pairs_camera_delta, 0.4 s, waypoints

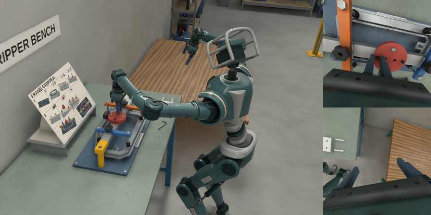R 167 -351 2219, -36 65 67, -12 -75 65, 110. L -234 15 1746, -5 86 50, -24 48 -84, 16. Base. Camera 1086, 5 -86 -51

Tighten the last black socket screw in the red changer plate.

R: position x=+0 y=+0 z=+0 | L: position x=+0 y=+0 z=+0 rotation rx=+1.1 ry=-20.0 rz=-12.0 | base forward=+0 left=+0 turn_left=+0.0
